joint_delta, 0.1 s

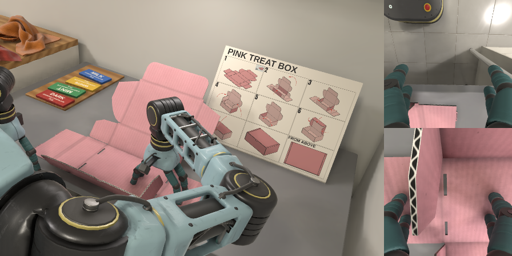R joints 71 29 -79 90 73 -91 -32, 494 -100 14, 1 0 -100, 0 100 0, 112, tips 18 -67 130, 19 67 131, -19 66 130, -19 -67 130. L joints 74 75 -88 132 77 -83 -32, 353 258 25, 1 1 -100, -1 100 1, 112, tips 18 66 131, 19 -66 131, -19 -66 131, -19 66 131. Torso joints 586. Base. Camera -106 -411 633, 78 32 -54, 44 -89 11

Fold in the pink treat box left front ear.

R494498495495496506497490t500504501i500499501m500500501r500504501 L497482500508500494526500t500499500i500501500m500500500r500499500 B500500500
